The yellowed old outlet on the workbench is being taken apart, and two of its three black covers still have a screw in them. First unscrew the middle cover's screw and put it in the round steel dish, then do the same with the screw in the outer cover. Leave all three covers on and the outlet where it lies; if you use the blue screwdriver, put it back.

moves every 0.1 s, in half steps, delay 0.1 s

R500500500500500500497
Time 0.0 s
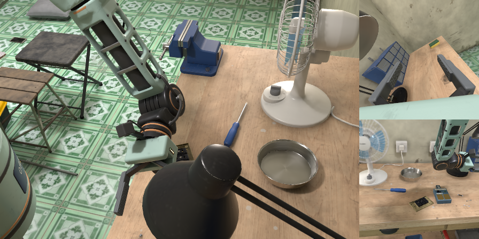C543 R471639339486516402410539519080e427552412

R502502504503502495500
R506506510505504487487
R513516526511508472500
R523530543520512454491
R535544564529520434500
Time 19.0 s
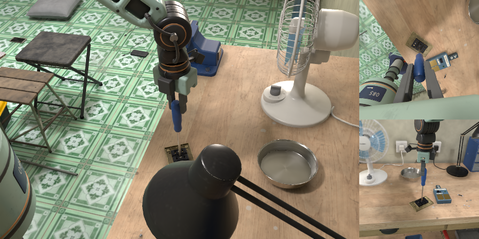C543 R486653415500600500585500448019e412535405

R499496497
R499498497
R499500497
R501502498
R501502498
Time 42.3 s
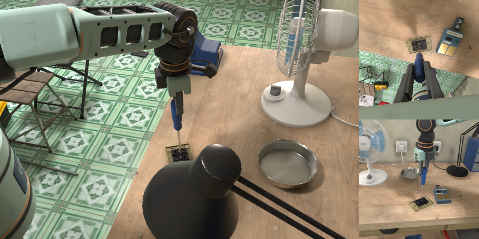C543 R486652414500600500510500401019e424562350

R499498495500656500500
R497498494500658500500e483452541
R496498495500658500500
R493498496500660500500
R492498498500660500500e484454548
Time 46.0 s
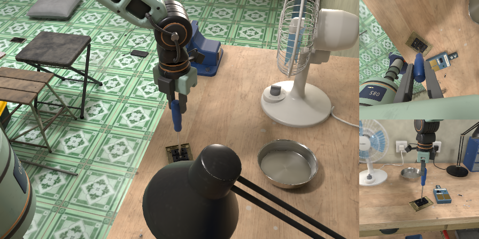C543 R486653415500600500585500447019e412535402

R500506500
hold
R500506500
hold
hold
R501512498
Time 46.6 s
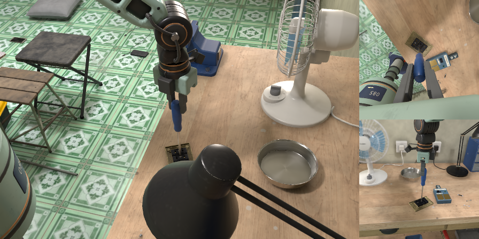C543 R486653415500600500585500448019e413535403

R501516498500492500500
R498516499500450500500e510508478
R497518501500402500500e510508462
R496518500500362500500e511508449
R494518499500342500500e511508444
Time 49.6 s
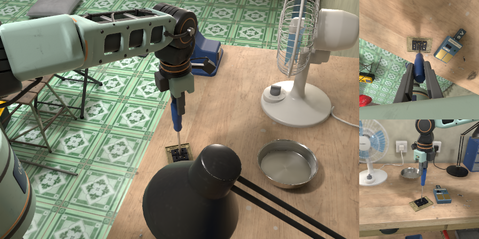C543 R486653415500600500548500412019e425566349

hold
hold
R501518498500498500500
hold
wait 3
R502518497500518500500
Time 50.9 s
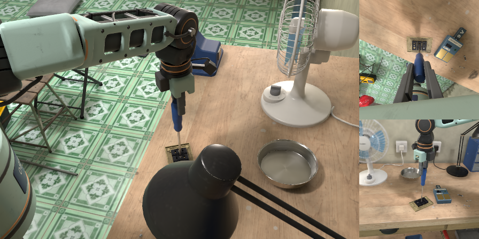C543 R487653415499600500540500408019e425565349

R499488497498550499500e492480507
R498492496500596500500e488466516
R498496496498634499500e487456527
R498498496500652500500
R497498494500658500500
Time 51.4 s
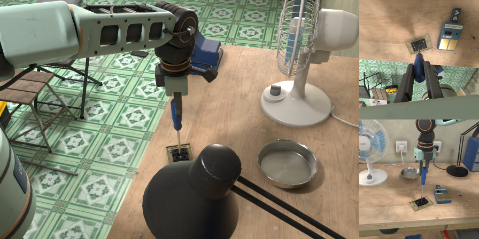C543 R486652414500600500491500400019e424561351

R497498494500658500500e483448538
R496498495500658500500
R495498497498660499500e483452546
R495498497498660499500
R494498499498660499500
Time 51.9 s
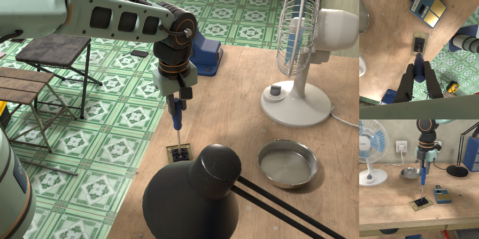C543 R486652413500600500408500461019e420551359

R493496500500658500500e483458553
R493498500500660500500
R494498503500660500500
R494498503500660500500e486466557
R497498505500658500500
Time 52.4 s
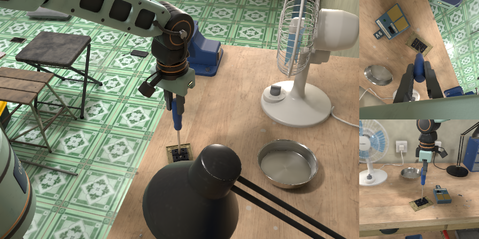C543 R485652413500600500423500564019e417542370

R497498505500658500500
R500498504500658500500
R500498507498658499500e489480559
R500498507498660499500
R502498504498660499500
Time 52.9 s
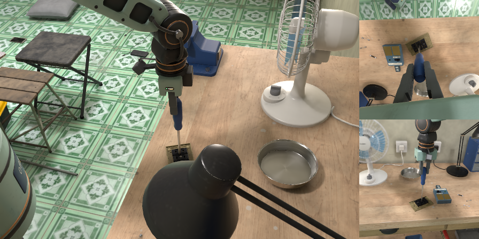C543 R484652414500600500531500595019e414536384

R502498504500660500500
R504498505500658500500e493492552
R505498503500658500500
R506498501498658499500
R505498499498660499500
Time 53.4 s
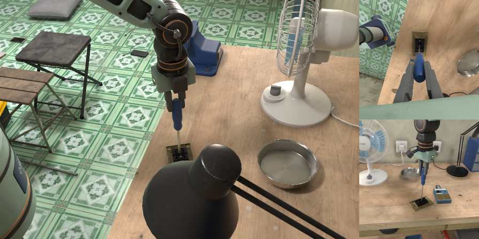C543 R485652415500600500596500527019e413535393

R505498499498652499500e494496547
R504498498501612498500
R501502498
R501508498500524500500
R499514502
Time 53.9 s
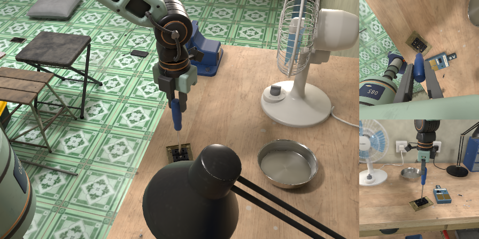C543 R486652415500600500586500449019e412534401

R500512500
hold
R498506499
R498506499500500500500
hold
hold
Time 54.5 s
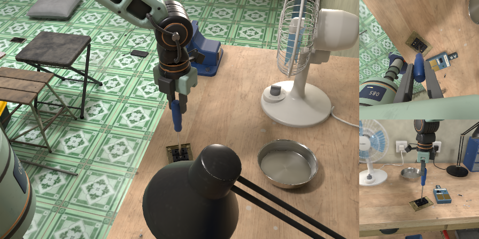C543 R486653415500600500585500448019e413535401

R500510500
R500514500500492500500
R498516499500450500500
R497516501500402500500
R496516500500362500500
R494516499500342500500e512510442
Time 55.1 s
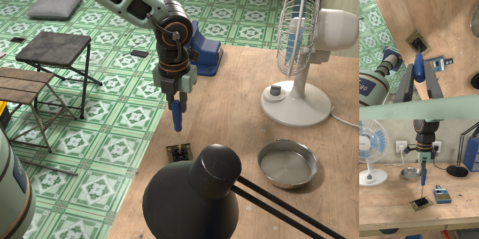C543 R486653415500600500597500474019e413535400

R493516496500336500500
R493516496502334501500
R494516494502332501500
R494516494500332500500e514520436
R497516494500332500500e516522433
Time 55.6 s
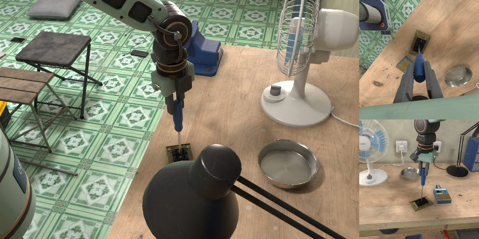C543 R485653415500600500558500581019e414536387

R498516492499334502500e517526431
R501516491501334503500
R501516491499334502500
R502516492500332500500
R502516492500332500500e519540435
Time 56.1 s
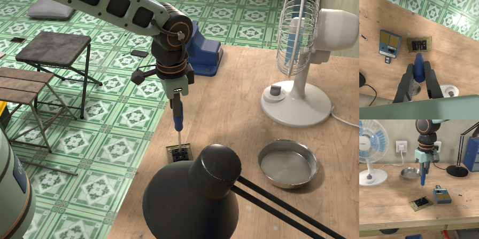C543 R485653414500600500462500593019e416540377

R504516493499332502500e520546433
R506516494499334502500e522550434
R505516496499334502500e522552439
R506516497500334500500e522552441
R505516499500332500500e520554445
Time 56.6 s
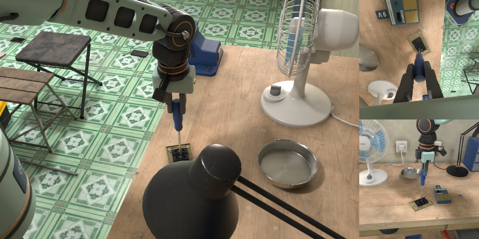C543 R485653413500600500400500506019e419547364

R505516499500332500500e521556447
R504516500500332500500e522560450
R503516502500334500500e521560452
R502516504500334500500e520562456
R502516504500334500500e518562460
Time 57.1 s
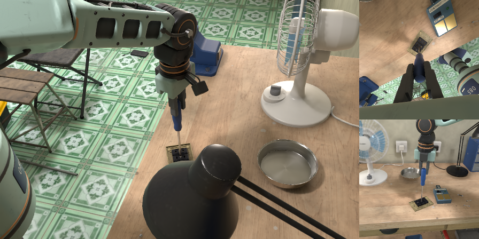C543 R486653414500600500452500412019e423556355

R501516503500334500500e518560464
R501516503500342500500e517558466
R499516502500384500500
R500516500500432500500
hold
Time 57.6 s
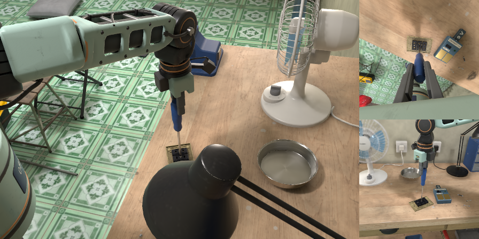C543 R486653415500600500550500414019e426567348

hold
hold
hold
R501516498500516500500
R502516497500530500500
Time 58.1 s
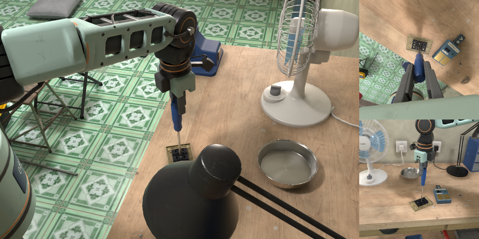C543 R486653415500600500554500416019e426567348

R502508497500530500500
R499500497500520500500
R499494497
R499490497500512500500
R499488497500550500500
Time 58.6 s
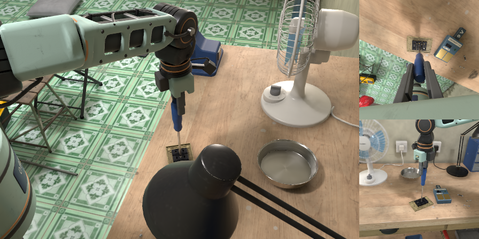C543 R486653414500600500540500408019e425565348

R499490497500596500500e490468517
R498496496500634500500e488458525
R499498495500650500500
R497498494500656500500
R497498494500658500500e483450538
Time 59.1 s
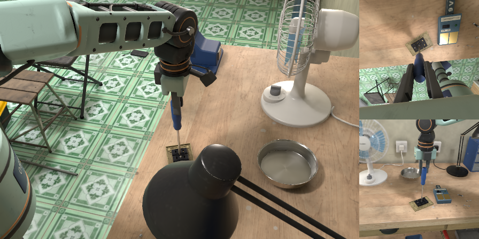C543 R486652414500600500471500404019e423559352

R496498495498660499500
R495498497498660499500
R495498497498660499500e482454547
R494498499500660500500
R494498499500660500500
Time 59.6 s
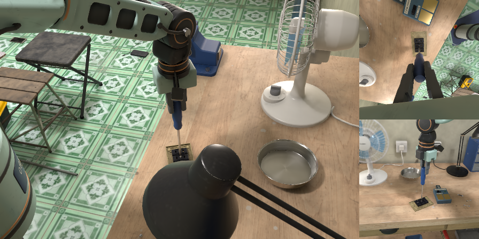C543 R486652413500600500402500481019e420549361

R493498500500660500500
R494498503500658500500e486462557
R494498503500658500500
R495498504500660500500
R497498505500660500500e488472558
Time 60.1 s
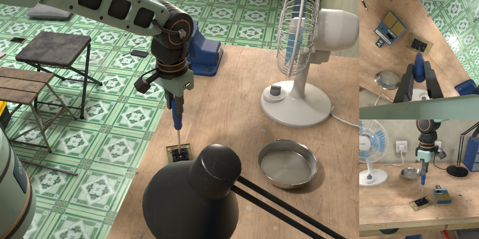C543 R484652413500600500438500578019e416541371

R499496506498660499500
R501498505498660499500
R501498505500660500500e490482557
R503498506500660500500
R502498504501658498500
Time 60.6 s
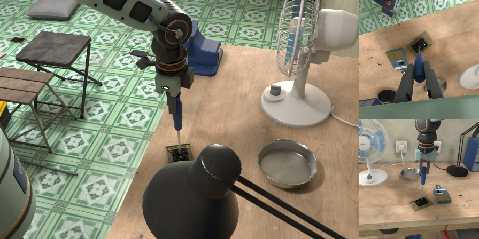C543 R484652415500600500542500591019e414537383

R503498502498658499500e493490552
R503498502498658499500
R505498503500660500500
R506498501500660500500
R505498499500652500500
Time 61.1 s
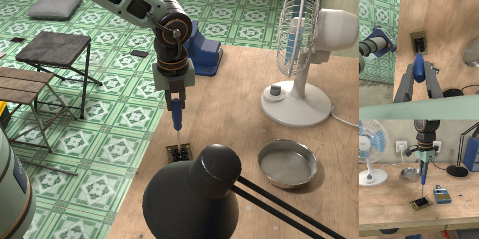C543 R485652415500600500600500505019e413535394

R504500498498610499500
R501502498498564499500
R500508500
R500514500
hold
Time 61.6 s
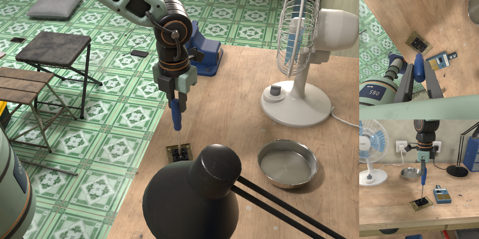C543 R486653415500600500585500448019e412534401

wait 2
R500502500
R498498499
R500498500
hold
R500500500
Re503502490
